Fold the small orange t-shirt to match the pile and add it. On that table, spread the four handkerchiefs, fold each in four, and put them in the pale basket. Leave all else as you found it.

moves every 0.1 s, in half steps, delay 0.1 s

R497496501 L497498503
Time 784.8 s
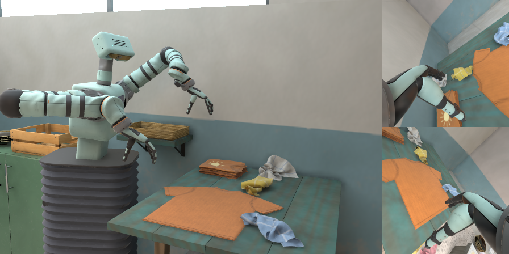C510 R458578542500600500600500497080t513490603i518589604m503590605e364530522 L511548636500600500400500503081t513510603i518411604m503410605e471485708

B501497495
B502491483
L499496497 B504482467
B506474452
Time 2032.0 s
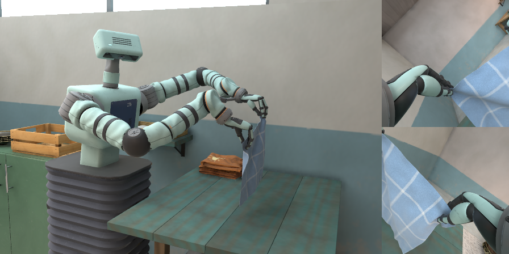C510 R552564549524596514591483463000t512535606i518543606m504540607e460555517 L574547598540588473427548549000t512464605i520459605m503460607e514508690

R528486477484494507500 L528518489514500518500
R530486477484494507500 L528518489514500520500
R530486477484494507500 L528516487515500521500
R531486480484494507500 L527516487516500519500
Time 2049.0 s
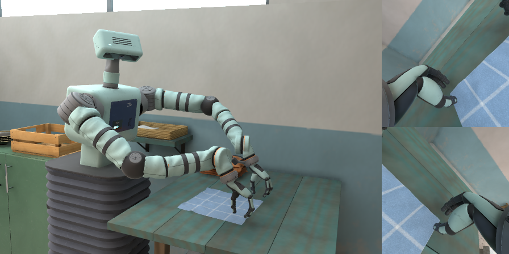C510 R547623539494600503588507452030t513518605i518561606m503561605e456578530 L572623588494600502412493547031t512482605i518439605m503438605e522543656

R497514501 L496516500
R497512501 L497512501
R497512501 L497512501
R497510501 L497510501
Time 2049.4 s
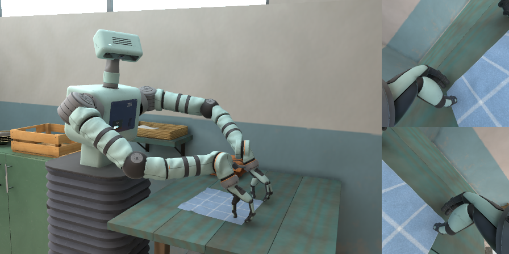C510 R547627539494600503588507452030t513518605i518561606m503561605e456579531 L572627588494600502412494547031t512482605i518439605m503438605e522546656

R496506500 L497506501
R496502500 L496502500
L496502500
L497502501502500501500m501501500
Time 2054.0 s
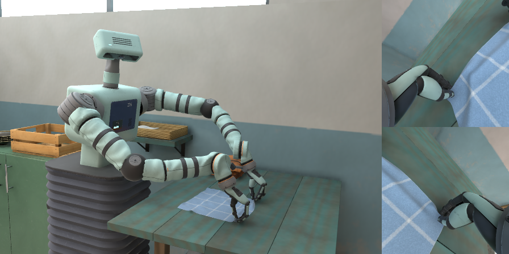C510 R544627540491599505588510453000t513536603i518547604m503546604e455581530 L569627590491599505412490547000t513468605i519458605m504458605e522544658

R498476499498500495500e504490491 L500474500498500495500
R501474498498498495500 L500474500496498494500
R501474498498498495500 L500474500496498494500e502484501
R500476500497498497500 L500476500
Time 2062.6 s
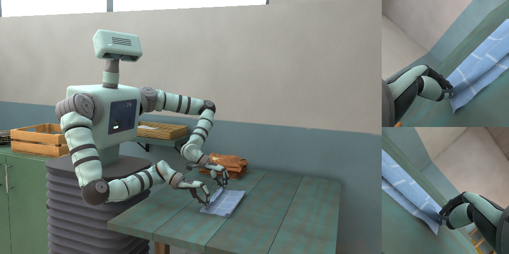C510 R517623562549585479578447468000t513536603i518547604m503545604e425601524 L538624615535593488412537529000t513468605i519457606m504458605e520549686

hold
L498496499501500498500
hold
R499498502
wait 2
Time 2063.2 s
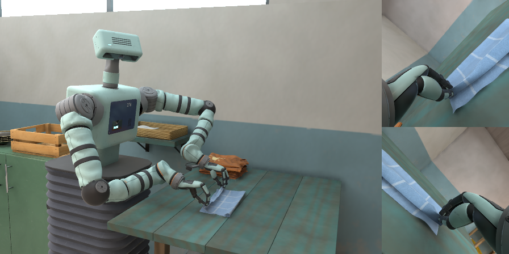C510 R517624562549585479578447468000t513536603i518547604m503545604e425601524 L538623615536593488412538529000t513468605i519457606m504458605e520549685

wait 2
R498498499 L497498501
R499500497 L497502501
R501504498 L497504503
R501506498 L495506502
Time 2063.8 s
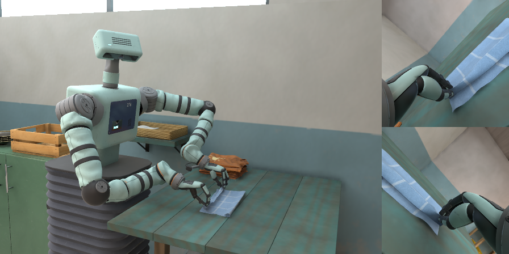C510 R517624562549585479578447468000t513536603i518547604m503545604e425601524 L538624615536593488412538529000t513468605i519457606m504458605e520550686

R501504498 L495506502
L497502501
R500498500
L498498499
R498498499
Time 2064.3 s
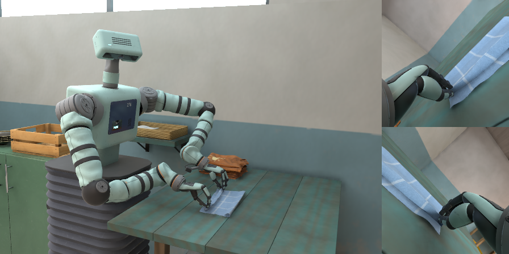C510 R518625562549585479578447468000t513536603i518547604m503545604e425601524 L537626615536593488412538529000t513468605i519457606m504458605e520551686

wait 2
Rt500499500i499500500m500502500 Lt501494498i499503499m500499500
Rt500492501i500505501m500507501 Lt500502499i499494500m500492500
Rt500488502i500508501m500509501 Lt500508500i499486501m500488501
Lt500510500i499487500m500489501
Lt500507500i500493499m500493500
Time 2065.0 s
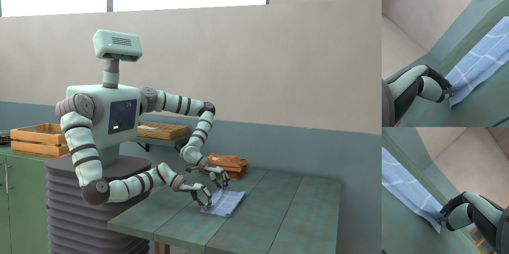C510 R518625562549585479578447468013t513527604i518553605m503553605e425601524 L537626615536593488412538529011t513472605i518448606m503449605e520551686

Rm500502500
Lm500499500
hold
hold
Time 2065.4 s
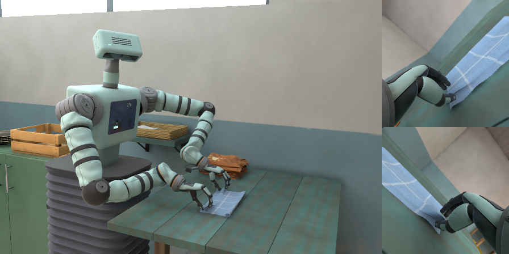C510 R517625562549585479578447468019t513524605i518555605m503555605e425601524 L537626615536593488412538529020t513476604i518445605m503444605e520551686

hold
hold
hold
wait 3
R498498499504500506500 L498498499500500504500
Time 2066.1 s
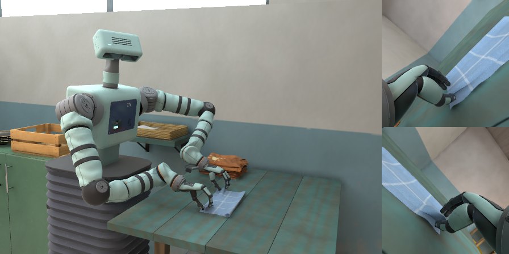C510 R517625562549585479578447468019t513524605i518555605m503556605e425601524 L537626615536593488412538529020t513476604i518445605m503444606e520551686

R500498500506500513500 L498498499503500510500
R502498501507502520500 L500498500505500515500e505474491
R502498501511502526500 L501498498507500520500
R500496500513502527500 L500496496508500523500
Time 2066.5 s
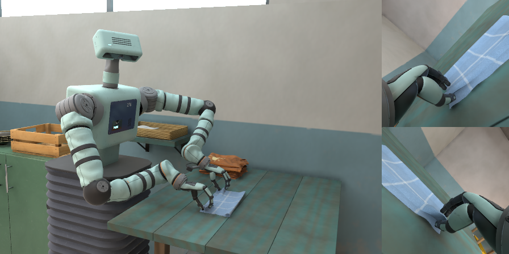C510 R518626562538591483584458464019t513524605i518555605m503556605e427600526 L537626615527596490409529530020t513476604i518445605m503444606e520546684

R500496500511502526500e522496511 L499496497508500523500
R502498501511502528500 L499496497507500522500
R503496503513504528500 L500496496507500522500
R502496505513504527500 L500496496508500523500
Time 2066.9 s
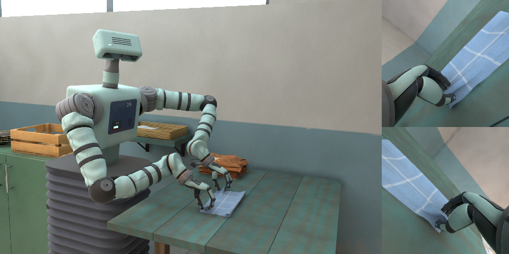C510 R518626562518598492590481460019t513524605i518555605m503556605e432600529 L537626615510599496406511531020t513476604i518445605m503444606e521541683

R500496504511504526500 L498496495508500523500
R500496506511506526500e529492524 L495496496507500522500e505474483
R501496509513506527500 L491496495507500522500
R500496511513506527500e534484518 L490494494508500523500
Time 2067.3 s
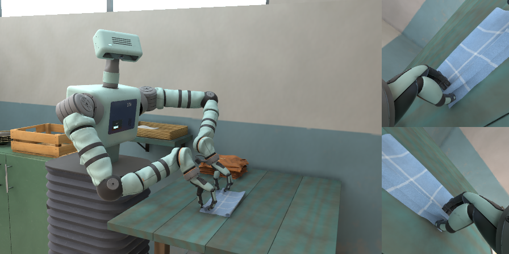C510 R518626564497600501590503456019t513524605i518555605m503556605e437599535 L536626614493600502405493531020t513476604i518445605m503444606e522536680

R501494513512506524500e538478508 L490494494508500523500
R499494513511504521500e532480506 L490496494505500519500
R497496514509502516500e526482506 L490496494505502515500
R497496514506502511500e520484504 L487494495505502510500
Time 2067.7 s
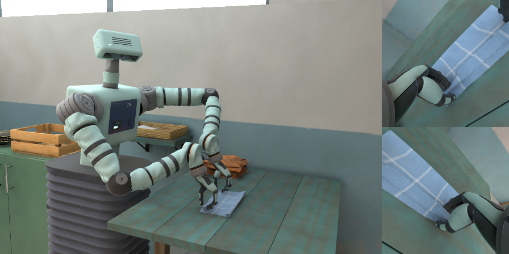C510 R518626567479597511586523454019t513524605i518555605m503556605e444595537 L534626613477597507408476531020t513476604i518445605m503444606e522533676

R494494515505500508500e517486500 L485494494503500508500
R494494515503500508500e515488499 L485496494503500510500
R494496515503500508500e515488499 L488496493503500510500
R495496513504500506500e511488498 L490496494
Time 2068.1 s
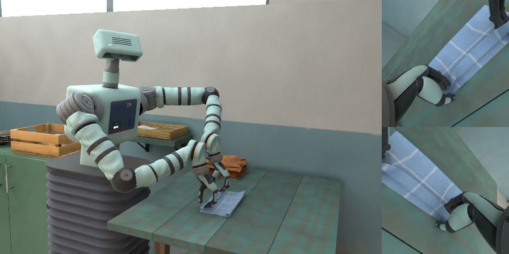C510 R517626571472595514583531455019t513524605i518555605m503556605e447593537 L531626611470595509410469530020t513476604i518445605m503444606e523532674

R497496507503500503500e510488495 L493496497501500503500
R497496503 L494496498501500503500
hold
hold
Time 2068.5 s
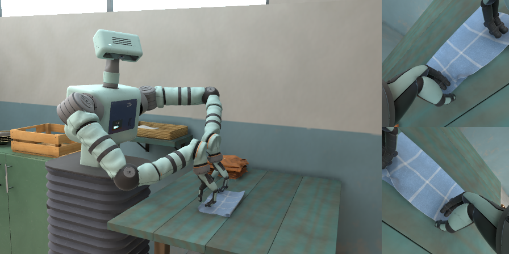C510 R516626573470594516583534455019t513524605i518555605m503556605e448591536 L530626611468594510411466530020t513476604i518445605m503444606e523532674

hold
R497492501 L497492501
R496484500497496497500 L497486501499502497500
R494478498497492492500 L496480499500504496500
R491474496495492490500 L496476499500504496500
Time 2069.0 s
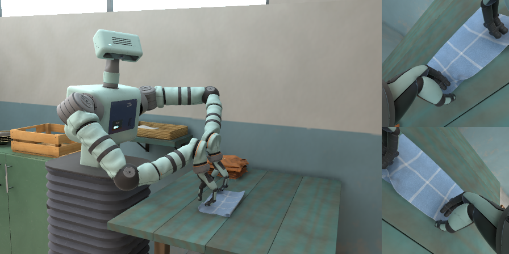C510 R516624573472595514584532456019t513524605i518555605m503556605e448591535 L530624611469594510411467531020t513476604i518445605m503444606e523530674

R489472496495490490500 L496478499500504496500
R487472495496490488500 L497480497497504497500
R482474491495488485500 L498482495497504497500
R477476489493486484500 L500484494500504496500
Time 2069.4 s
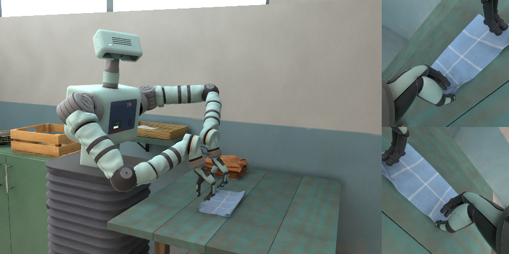C510 R514618571480598509590522462019t513524605i518555605m503556605e445592531 L530620610472595510411470534020t513476604i518445605m503444606e522528676

R471476487495486485500 L501484492500504496500
R467476481495488485500 L502486490498504495500
R462476477495488485500 L502488490498504495500
R461478478495486485500 L502488488500506496500
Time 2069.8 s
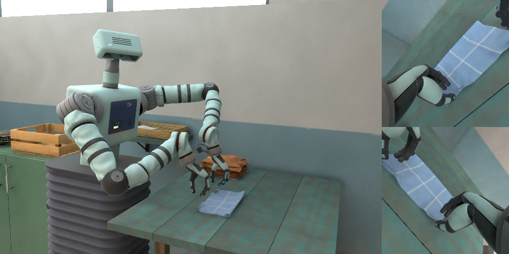C510 R508613567492600503595509471019t513524605i518555605m503556605e437593523 L531617608476597509411474537020t513476604i518445605m503444606e522527675

R467482481496490488500 L504490489499504497500
R474488485497494492500 L503494493499502497500
R486492492499496497500
R494496498500498500500
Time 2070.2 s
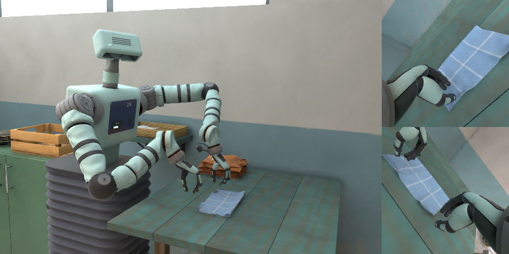C510 R502610563500600500598500478019t513524605i518555605m503556605e431593518 L532616606478597510411476540020t513476604i518445605m503444606e522527674

hold
L498496499
R499498502 L498496499
R507502498501502503500 L496502499
R516508498502504505500 L497508497499498502500
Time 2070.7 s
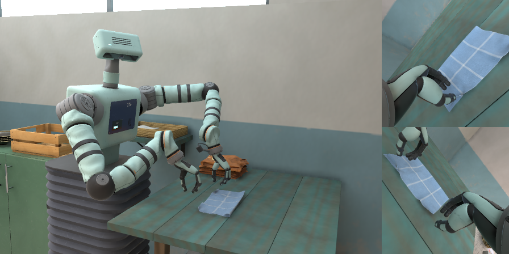C510 R502611563500600500598500478019t513524605i518555605m503556605e432593518 L532616606478597510411476540020t513476604i518445605m503444606e522527674

R526516495501508509500 L497512497499496502500
R531520493502510511500 L495516496501496503500
R529520496505510510500 L497516497501496503500
R525522497503510510500 L497514497502494501500
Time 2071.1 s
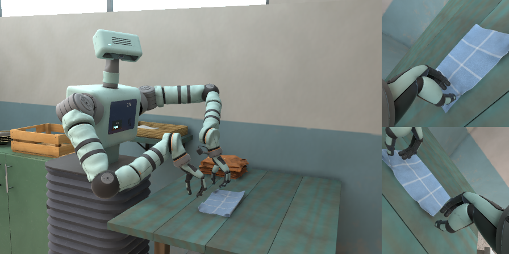C510 R508615562492600502596508472019t513524605i518555605m503556605e436592521 L531620605476597509411474537020t513476604i518445605m503444606e523530672

R520520499503510510500 L496512499502494501500
R514518501505510510500 L497510501499496502500
R507520505505508510500 L499510504499496502500
R503522508503508510500 L498510506501496503500
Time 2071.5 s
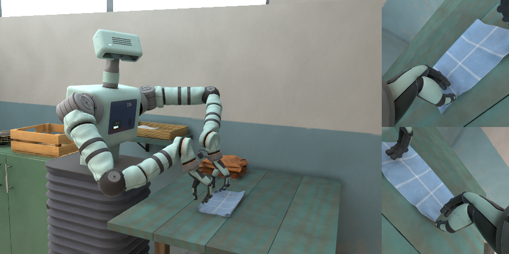C510 R512620562484598506592518466019t513524605i518555605m503556605e440592525 L531623605474596509410473534020t513476604i518445605m503444606e523532671

R503520508503508510500 L497508507502496505500
R502518505505508510500 L498506512500496504500
R499510504505506508500 L499504514501496503500
R497502503502504505500 L496500516501496503500
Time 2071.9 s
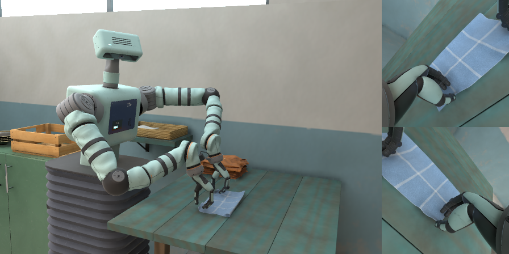C510 R513625564476596510588526461019t513524605i518555605m503556605e442593528 L531625607471595509410470531020t513476604i518445605m503444606e523533672

R493500502501502503500 L496498516501496503500
R488498504501500503500e501496496 L497498518501498503500
R487498506501500503500 L497498518501498503500
R488498504501500503500 L497498518501498503500
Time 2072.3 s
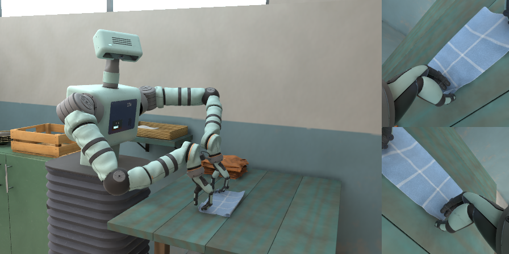C510 R511626565473596512587529460019t513524605i518555605m503556605e442593528 L531626611469595509410468528020t513476604i518445605m503444606e523532675

R486498503501500503500 L496496520501498503500
R486496503 L496496520
R488496504 L495498517
R488498504 L493498517
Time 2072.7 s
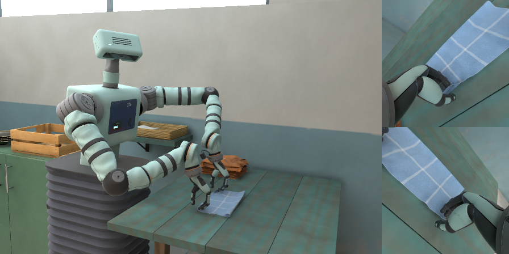C510 R509626565472595512587530460019t513524605i518555605m503556605e440593528 L530626615467594509410466527020t513476604i518445605m503444606e522532678

R486498503 L493498517
R486498503 L493496517
R486496503 L490496515
R486496503 L488498515
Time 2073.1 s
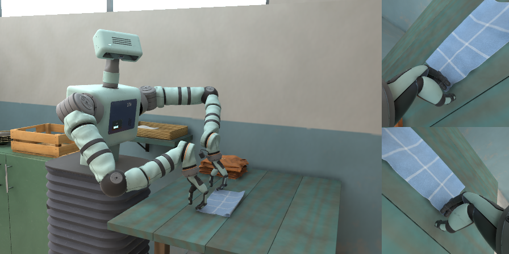C510 R506626566472595512587531460019t513524605i518555605m503556605e439595527 L529626619467594509410466527020t513476604i518445605m503444606e522531682

R486498503 L486498514500502500500
R485498505 L487496512500504500500e499494504
R485496505500498500500 L485496511501506498500
R486494503499496497500 L486494509500506496500
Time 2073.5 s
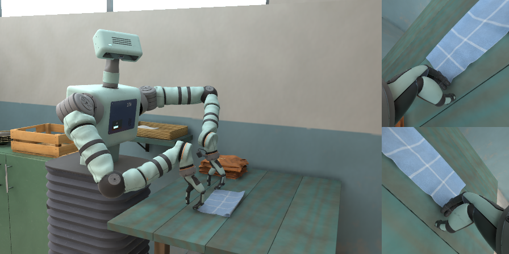C510 R504626567472595512587530460019t513524605i518555605m503556605e437596527 L527626622468594510410466529020t513476604i518445605m503444606e521530684

R484484502497494492500 L486484508497506492500
R485474501496492488500 L487474506496508488500
R487472499495492490500 L490472505496508488500
R489476500497494492500 L492476503497506492500
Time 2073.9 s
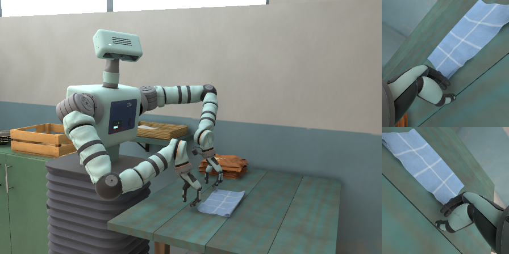C510 R501622567478597509590524464019t513524605i518555605m503556605e435596525 L524622623475596509410474535020t513476604i518445605m503444606e520529688

L495486502
R498494499
hold
hold
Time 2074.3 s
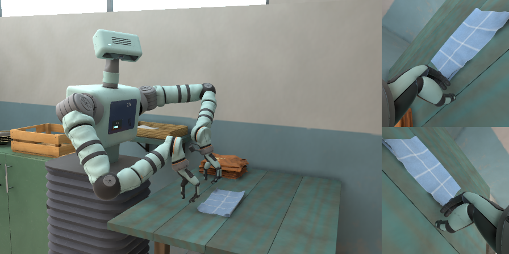C510 R500620567480598507592521466019t513524605i518555605m503556605e435596525 L524620624477597508410476537020t513476604i518445605m503444606e519528689

L500492494499508497500t500504500i500497500m500497499
R496494500499498497500 L502486488497514497500t500509500i500491500m500491499
R494490500498496495500 L504482484497520497500t500514500i500486500m500486500
R494490500498496495500 L506480479496526494500t500517500i500484500m500484500
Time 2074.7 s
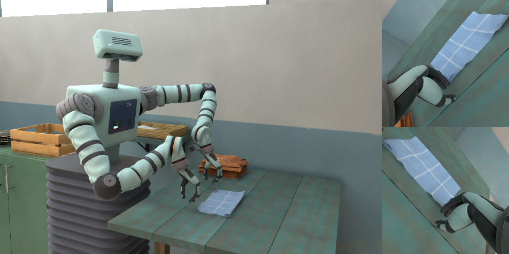C510 R500620567481598506592520467019t513524605i518555605m503556605e434596524 L525619622479597509413478544031t513482604i518439605m503439605e519527689

R496490499500496496500 L507480477496530494500t500516500i500485500m500485500
R496488499500496496500 L505480476495530496500t500510500
R494488498498496495500 L505482476493530495500
R492490499498496495500 L507484477494530493500
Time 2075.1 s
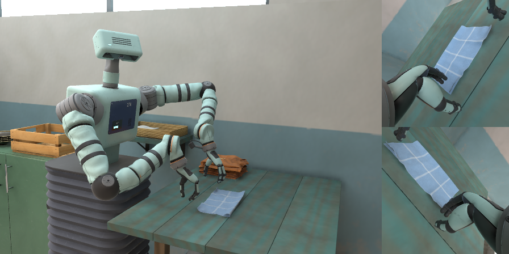C510 R500618567485599505594516469019t513524605i518555605m503556605e433595523 L527615617485598509424483563065t513499605i518422605m503422605e519526689

R494490500500498496500 L507486477494530493500
R494488498500498496500 L505488476493530495500
R494488498498496495500 L506488474495528496500e503490486
R494490498498496495500 L506490474496528494500e504490478
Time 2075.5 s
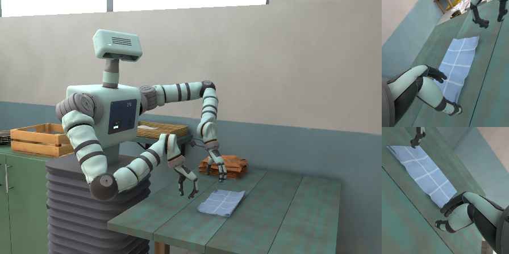C510 R499616567488599503595512471019t513524605i518555605m503556605e432595521 L529613611491599508441489580066t513500605i518421605m503421605e519524687

R494490498500496496500 L503492475494530493500e504494480
R494488498500496496500 L503492475493530495500
R495488496498496495500 L505494476495530496500
R495490496498496495500 L505498476497530497500
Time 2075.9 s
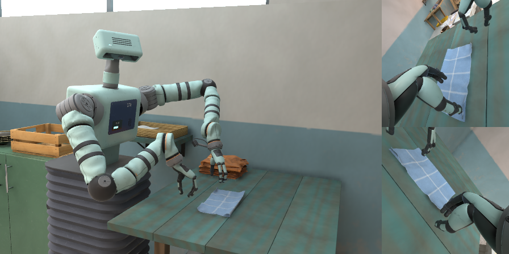C510 R498614566492600502596508474019t513524605i518555605m503556605e431595520 L530612606497600505460494592066t513500605i518421605m503421605e520522683

R494490498500496496500 L503500475496530499500
R494490498499496497500 L501500475497530501500e502470441
R495490496499496497500 L504500474498530499500e502484445
R495490496 L506502472497530497500e508534490
